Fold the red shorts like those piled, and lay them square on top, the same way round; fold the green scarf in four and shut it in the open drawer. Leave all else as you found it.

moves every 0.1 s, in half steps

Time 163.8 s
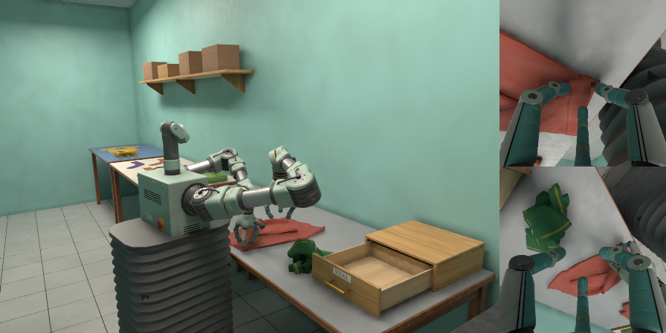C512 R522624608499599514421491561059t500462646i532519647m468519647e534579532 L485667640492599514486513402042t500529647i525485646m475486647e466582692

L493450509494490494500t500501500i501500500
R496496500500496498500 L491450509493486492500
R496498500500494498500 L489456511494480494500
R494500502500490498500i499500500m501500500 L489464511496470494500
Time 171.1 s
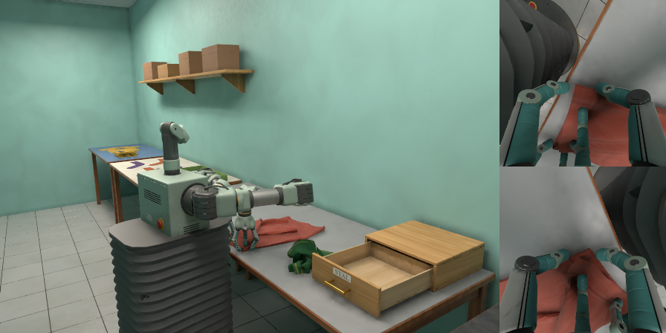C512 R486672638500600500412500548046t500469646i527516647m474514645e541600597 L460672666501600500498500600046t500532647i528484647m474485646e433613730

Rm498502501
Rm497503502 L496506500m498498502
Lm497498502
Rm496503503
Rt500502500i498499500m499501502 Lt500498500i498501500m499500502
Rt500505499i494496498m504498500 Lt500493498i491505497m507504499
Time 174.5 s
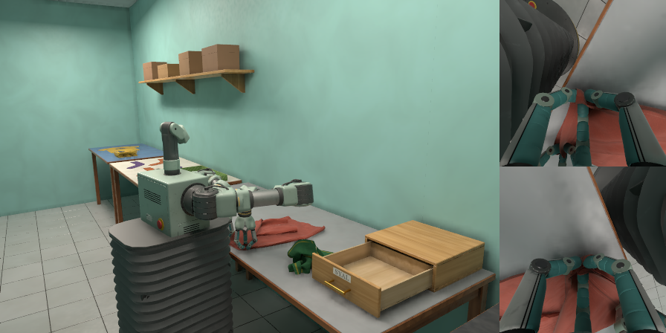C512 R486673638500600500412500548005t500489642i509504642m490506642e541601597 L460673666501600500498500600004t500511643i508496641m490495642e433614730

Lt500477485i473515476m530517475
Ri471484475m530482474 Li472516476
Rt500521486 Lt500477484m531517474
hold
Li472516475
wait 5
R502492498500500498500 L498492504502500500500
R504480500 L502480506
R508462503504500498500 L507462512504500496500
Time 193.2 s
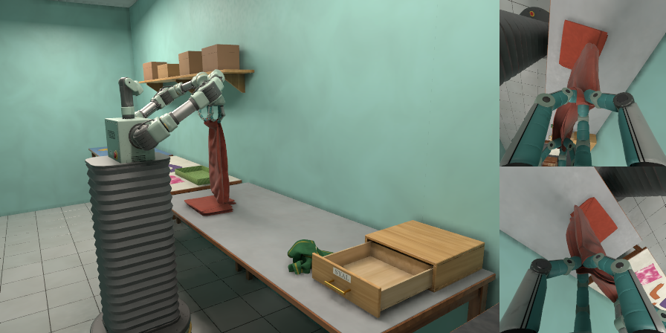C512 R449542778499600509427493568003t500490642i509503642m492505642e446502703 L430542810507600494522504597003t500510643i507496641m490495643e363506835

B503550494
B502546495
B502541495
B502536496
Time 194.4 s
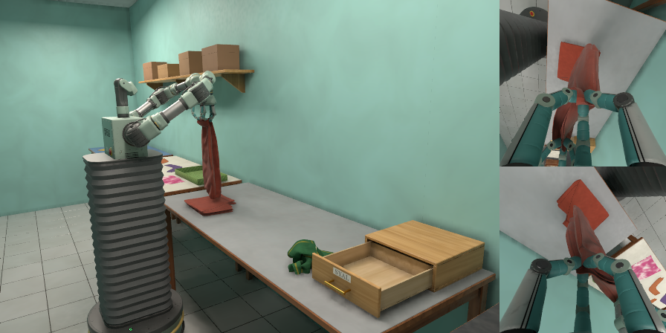C512 R434542802499600510429492570003t500490642i509503642m492505642e429502728 L417542835507600494525504597003t500510643i507496641m490495643e350506862

hold
hold
hold
hold
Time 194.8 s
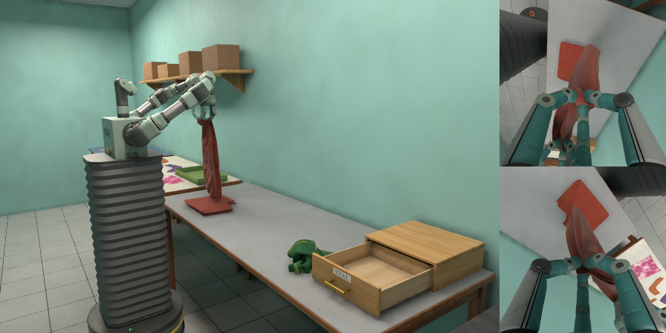C512 R434542802499600510429492570003t500490642i509503642m492505642e429502728 L417542836507600494525504597003t500510643i507496641m490495643e350506862

hold
hold
hold
hold
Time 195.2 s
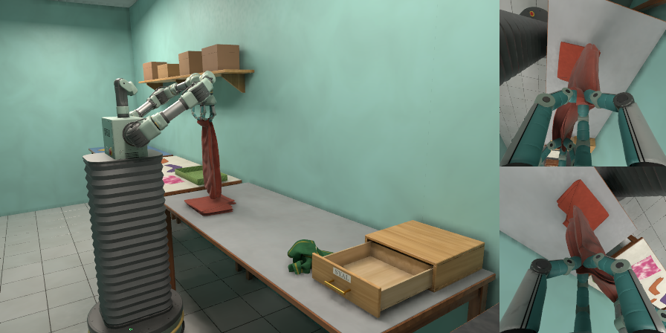C512 R434542802499600510429492570003t500490642i509503642m492505642e429502728 L417542836507600494525504597003t500510643i507496641m490495643e350506862

hold
hold
hold
hold
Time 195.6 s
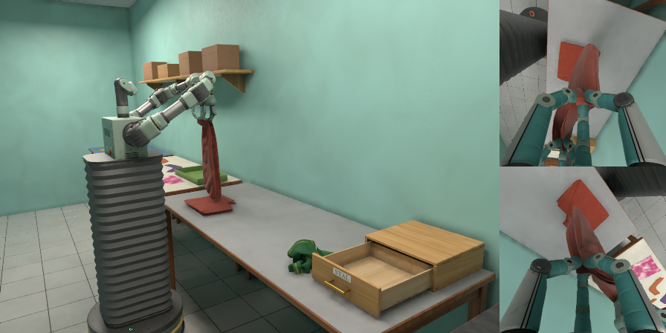C512 R434542802499600510429492570003t500490642i509503642m492505642e429502728 L417542836507600494525504597003t500510643i507496641m490495643e350506862

hold
hold
hold
hold
hold
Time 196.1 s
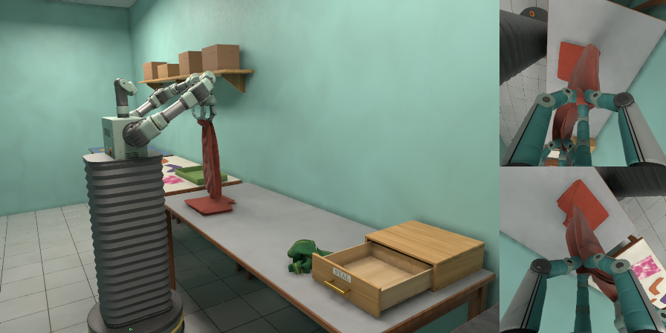C512 R434542802499600510429492570003t500490642i509503642m492505642e429502728 L417542836507600494525504597003t500510643i507496641m490495643e350506862

hold
hold
hold
hold
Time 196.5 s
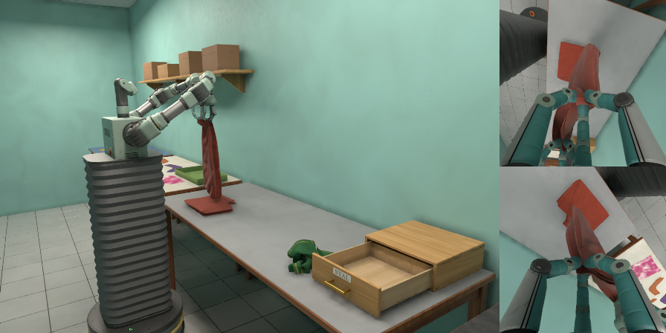C512 R434542802499600510429492570003t500490642i509503642m492505642e429502728 L417542836507600494525504597003t500510643i507496641m490495643e350506862

hold
hold
hold
hold
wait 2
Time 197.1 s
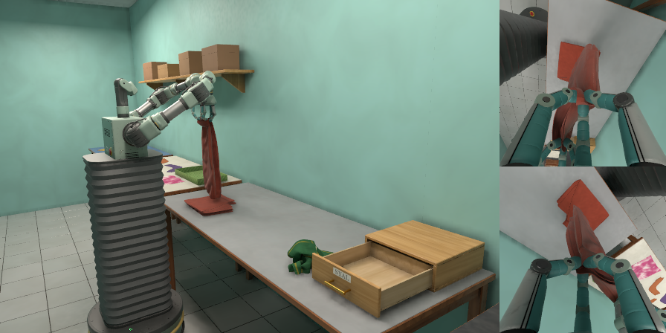C512 R434542802499600510429492570003t500490642i509503642m492505642e429502728 L417542836507600494525504597003t500510643i507496641m490495643e350506862

hold
hold
R512496505502498498500 L508498503502498498500
R529496512504498494500 L525500510504498494500
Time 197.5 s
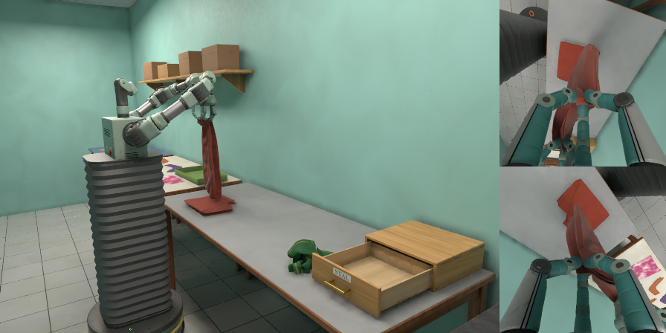C512 R435542803499599510428492569003t500490642i509503642m492505642e429502729 L417542836507600494525504597003t500510643i507496641m490495643e350506862

R552498524505496490500 L546504521507496489500
R571500533505494486500 L562508529509494487500
R581500538507492481500 L571512533511492485500
R581500538507492481500 L575514534511492483500
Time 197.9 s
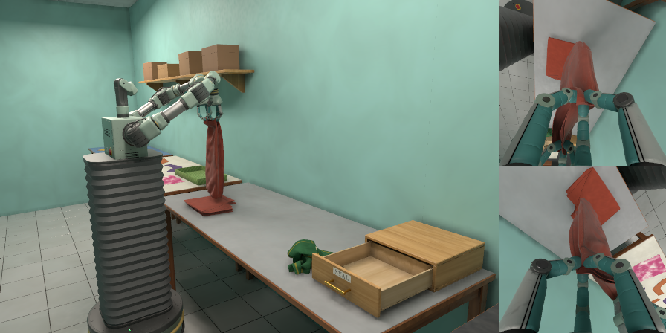C512 R444542807505599512426495567003t500490642i509503642m492505642e428503733 L426544840513599498522499597003t500510643i507496641m490495643e354507859

R579500538508492479500 L571514535511492483500
R573500537508492479500 L569514535511492483500
R571502537509494481500 L563516535511494483500
R567504537509496481500 L563516537511494483500
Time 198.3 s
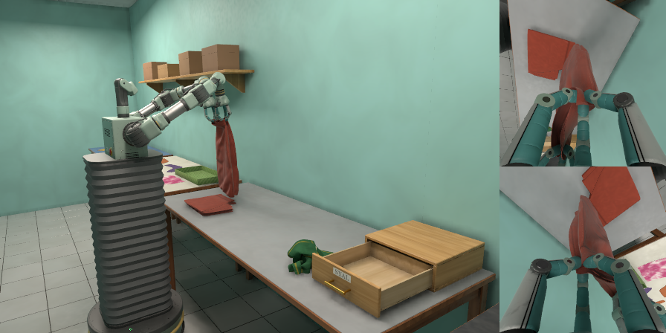C512 R457543814514598517423500564003t500490642i509504642m491505642e428505738 L437546845521598504518492598003t500510643i507496641m490495643e359510856

R567508539509498483500 L563518539511496483500
R567512539509500483500 L565520541511498485500
R563518537509500485500 L561522539511498485500
R557524532509500485500 L555522536511498485500
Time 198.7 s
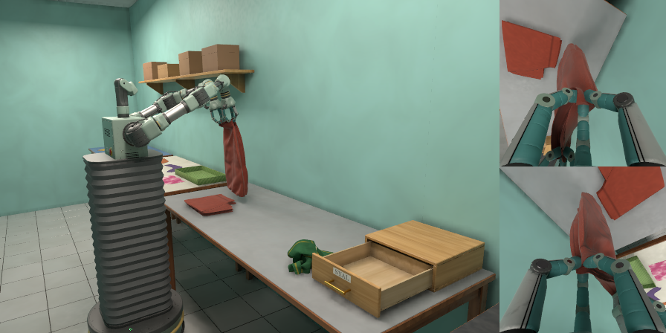C512 R468545820522595521423503564003t500490642i509504642m491505643e427508745 L448550852528595509515486598003t500510643i507496641m490495643e364514853

R542526523507502487500 L540524527509498487500
R525530512505502490500 L523526516
R502532500502500496500 L502532502502500496500
R483536487498500502500 L483538491498500502500
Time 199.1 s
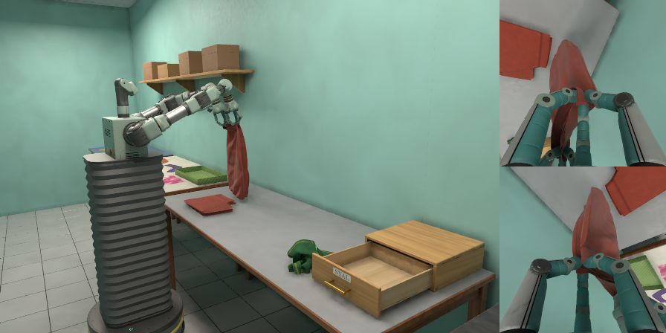C512 R473551823527593523423506564003t500490642i509504642m491505643e428512747 L454555855533594513514482597003t500510643i507496641m490495643e366517853

R464542477497500508500 L464542481494502506500
R451546468495500510500 L452548474493502511500
R441548462493498513500 L443550466493502513500
R435550459493498513500 L437550463493500513500
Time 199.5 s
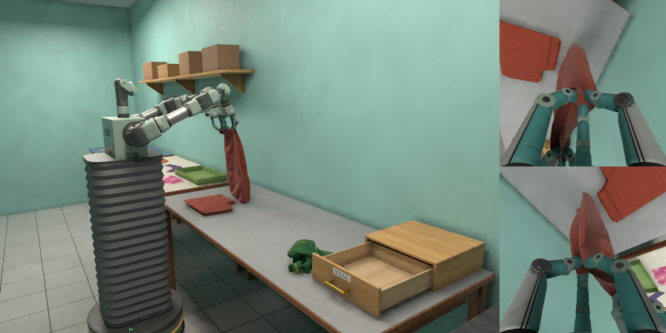C512 R468557820523595521423504564003t500490642i509504642m491505643e432514741 L449561852529595510515485598003t500510643i507496641m490495643e363521859

R435548457493500513500 L435548461493500513500
R435546457493500513500 L435546463493500513500
R435544457491500513500 L435544463493502513500
R433542457491500513500 L433542461493502513500
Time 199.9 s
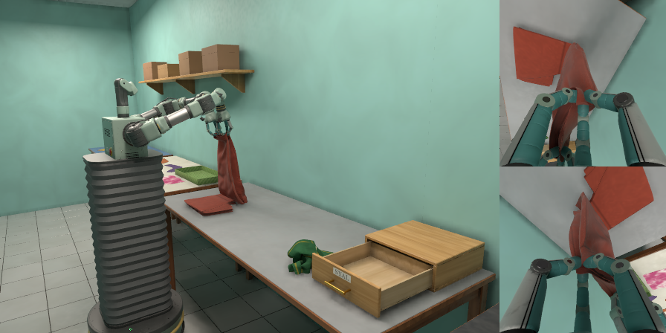C512 R457566813516597517422501563003t500490642i509504642m491505643e435517734 L438570846523597506516490598003t500510643i507496641m490495643e359523864

R431542457491498513500 L431542459491502513500
R428540455493500513500 L429540457491500513500
R426538454493498515500 L427540458491500515500
R426538452493500515500 L427536458493500515500
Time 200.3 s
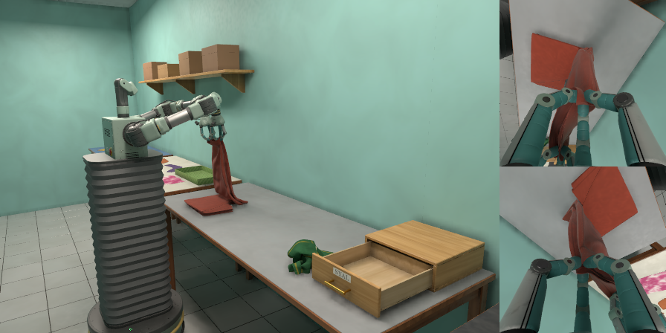C512 R447573807510599514422499562003t500490642i509504642m491505642e438519729 L428576840517599502517495598003t500510643i507496641m490495643e356527869

R426536452491500515500 L427536458493502515500
R428534453491500513500 L426536456493502513500
R426534454491500513500 L427534458493502513500
R426534454493498511500 L427534458493500513500e489536519
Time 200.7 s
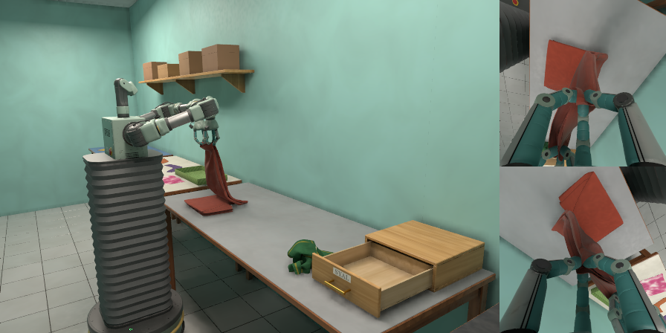C512 R436578801503599510422496563003t500490642i509504642m491505642e440522725 L418582833510599498518500598003t500510643i507496641m490495643e353530872

R426532454493498511500 L427534458493500513500
R426530454493498511500 L426532456493500511500
R426530454493500513500 L426532456493502511500
R426530452493500513500 L424530456493502511500
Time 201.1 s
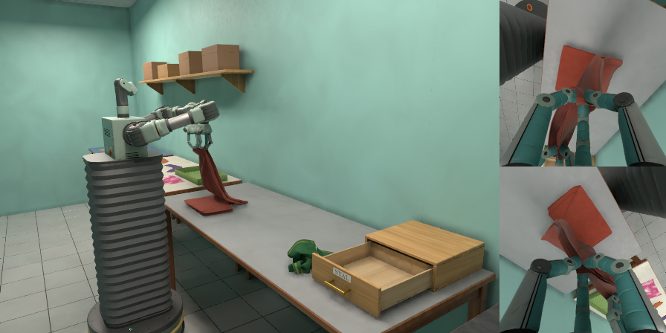C512 R425584794498600506422494562003t500490642i509504642m491505642e441525722 L407587827505600495518504598003t500510643i507496641m490495643e351535875

R426528452493500513500 L424530456493502513500
R426528452493500511500 L424528456493500513500
R426528452493500511500 L426528456493500513500
R426526454493500511500 L427526458495500512500
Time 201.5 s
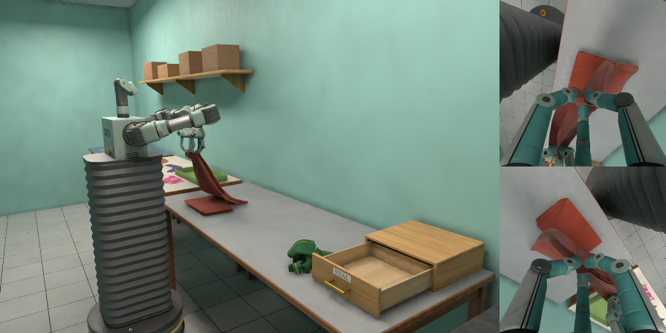C512 R416588788493600504422492562003t500490642i509504642m491505642e443529720 L397592821500600491518509598003t500510643i507496641m490495643e350540877

R435522459493498511500 L435522463495502510500
R447516466 L446518470
R466508477 L464510481
R481502485498500504500 L479504488498500504500
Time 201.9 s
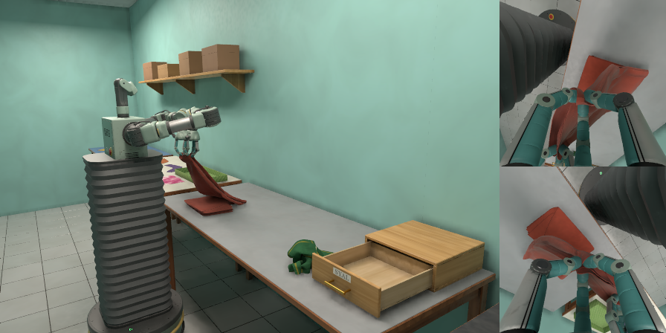C512 R407592783489599501422490562003t500490642i509504642m491505642e443532719 L389595815496599489519512598003t500510643i507496641m490495643e350543878

L488500495
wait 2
R496496496
Ri470484474
R496494496 L496496498
R499486492 L500492494
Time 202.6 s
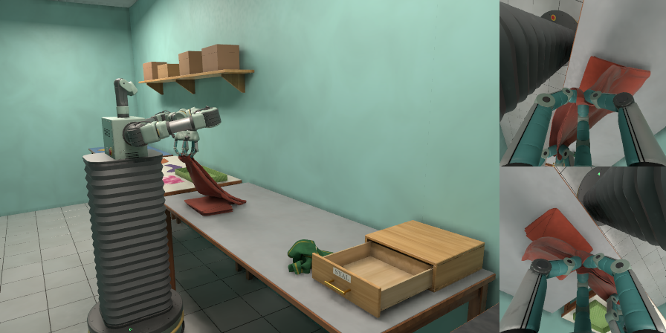C512 R406592782487599501422490562003t500490642i509504642m491505642e444533719 L388595815495599488518512598003t500510643i507496641m490495643e350544878

R501478488 L501486490
R502466480m530483473 L505478484
R502458474 L504474480
R500456470498500500500 L502474478
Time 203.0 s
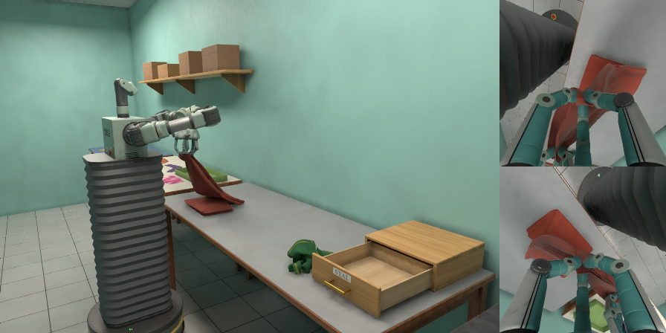C512 R407588781487599501422490562003t500490642i508503642m491505643e443531716 L389593813495599488518512598003t500510643i507496641m490495643e351543876

R496460468 L500476476
R490468471 L496482480t500477484
R486476471 L493488483
R482482473496500502500 L487492483500500502500
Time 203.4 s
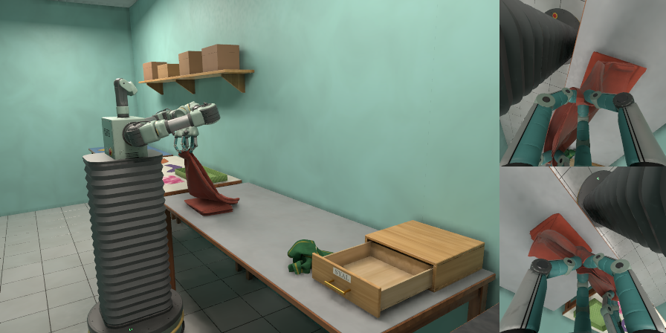C512 R406584777487599501422490562003t500490642i508504642m491505643e443528713 L389590810495599488518512598003t500510643i507496641m490495643e354541874

R476488472496500504500 L479496482498500504500
R470490470494500506500 L470498478496500506500
R463492469494500506500 L464500477496500506500
R466494471 L464500479498500506500
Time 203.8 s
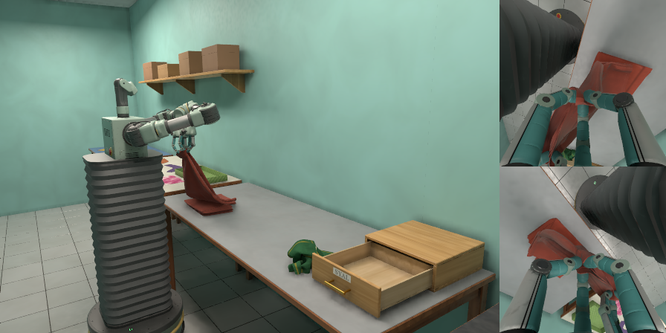C512 R402582773485599499422489562003t500490642i508504642m491505643e443528711 L386590806493599487518514597003t500510643i507496641m490495643e355542873

R470494476496500504500 L469500482498502506500
R481496483 L477500490
hold
R493496492 L490500499
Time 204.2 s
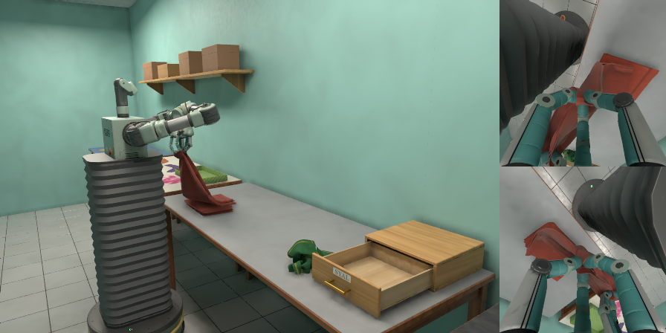C512 R399582770483599498423488562003t500490642i508504642m491505643e443528711 L383590804491599486519516597003t500510643i507496641m490495643e356543873

hold
hold
hold
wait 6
R504484502500500498500 L499490508502498500500
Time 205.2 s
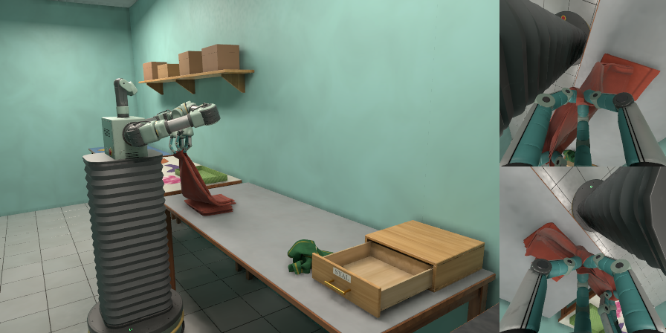C512 R399583770483599498423488562003t500490642i508504642m491505643e443528711 L383590804490598486519516597003t500510643i507496641m490495643e356543873

R511474509502500496500 L505478514504498496500
R522458520504500494500 L516464525506498494500
R532448530505500492500 L523452532507500491500
R539440535505500490500 L529444538509500489500
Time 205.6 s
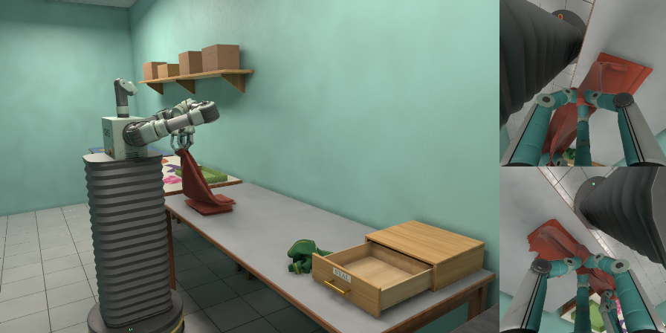C512 R402578773486599499422489562003t500490642i508504642m491505643e442525712 L385586806493599487518514597003t500510643i507496641m490495643e354539873

R543436537507500487500 L531440542509498489500
R545436539507500487500 L535440541509498489500
R547438539507502487500 L537442541509498489500
R549440538507502487500 L539444541509498489500
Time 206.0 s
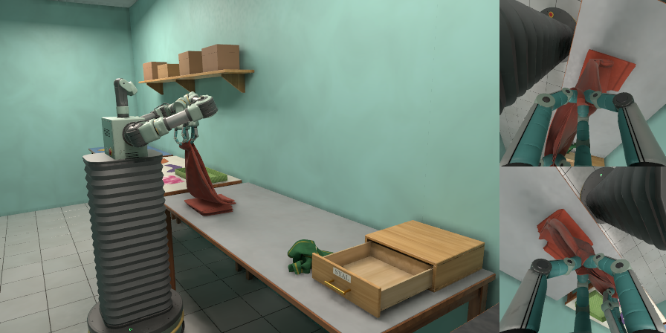C512 R409570780492600503422491562003t500490642i508504642m491505643e440519713 L391578812499600491518509598003t500510643i507496641m490495643e352531874

R551440538507502487500 L541444543509498489500
R553438540507500487500 L543444543509498489500
R555438540505500488500 L545442543509500489500
R555436540505500490500 L548442544507500489500
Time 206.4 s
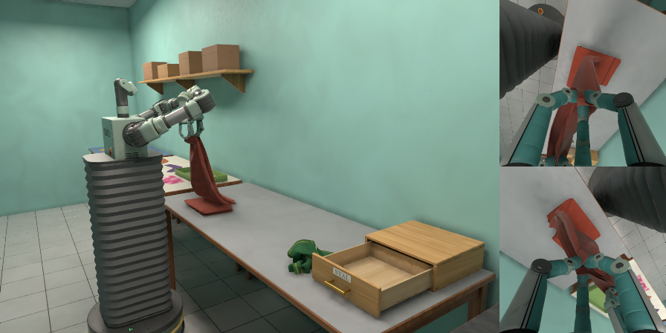C512 R417561786498600507422494562003t500490642i508504642m491505643e437513716 L399570819505600495518504598003t500510643i507496641m490495643e350524873

R557436540505502490500 L550440544507500489500
R557436542507502489500 L552440546507498489500
R559436542507502489500 L552440546507498491500
R559438542507502489500 L554442546507498491500
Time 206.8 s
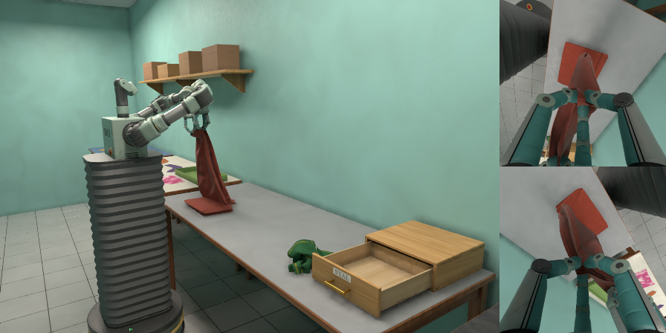C512 R425554792502600509422496562003t500490642i508504642m491505643e434508719 L406562825510599498518500598003t500510643i507496641m490495643e349518870

R561440541505500490500 L556444546507500491500
R561446539505500490500 L556450546507500489500
R561452539505500488500 L556456546507500489500
R561458539507502487500 L556462544507498489500
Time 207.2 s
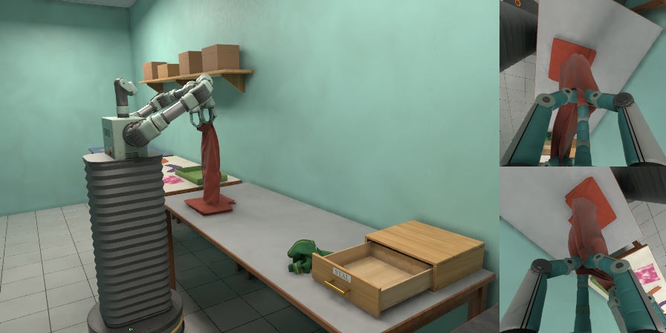C512 R436545800507599513422498562003t500490642i508504642m491505643e431503724 L417553832515599501518496598003t500510643i507496641m490495643e349513867

R563466539507502487500 L558468544509498489500
R563474537507502487500 L557478542509498489500
R565482535507502487500 L559486542509500489500
R563488535507502487500 L559492542509500487500
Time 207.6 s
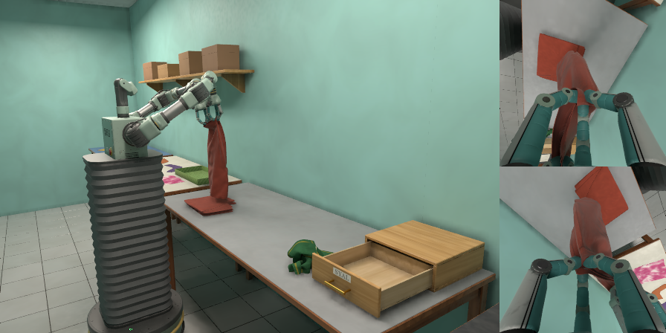C512 R444542806513598515422500563003t500490642i508504642m491505643e429502730 L425550838520598504517492598003t500510643i507496641m490495643e352511864

R563492535509502485500 L557496542509498487500
R563494535509502485500 L557498542511498485500
R563496533509500483500 L557498540511498485500
R563496533511500483500 L557498540511498485500
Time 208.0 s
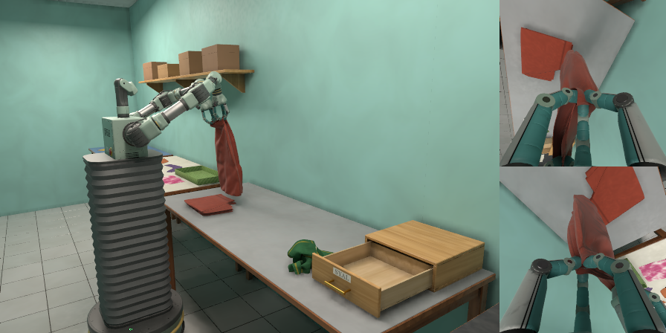C512 R456541813520596520423503563003t500490642i508504642m491505643e428504735 L436549844527596509515486598003t500510643i507496641m490495643e355512861

R563496533511502483500 L557498540511498485500
R563496533511502483500 L557498540511498485500
R563496533509502483500 L559500540511498485500
R563496533509502483500 L559500542511498483500
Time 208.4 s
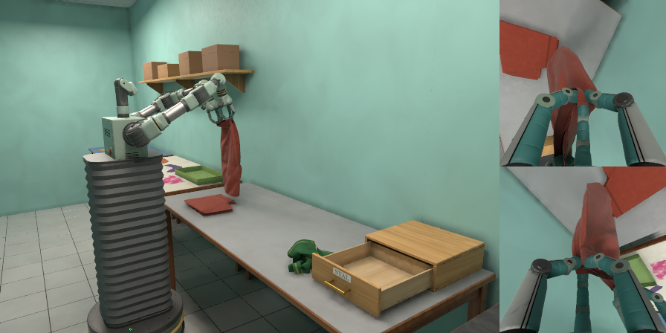C512 R464541818527593524423505564003t500490642i508504642m491505643e428506740 L444549850533593513514481597003t500510643i507496641m490495643e359514859

R561496533509502483500 L559500542511500483500
R561498533509502485500 L557500542511500485500
R561498533509502485500 L557500542511498485500
R552498528509502485500 L549500534509498487500
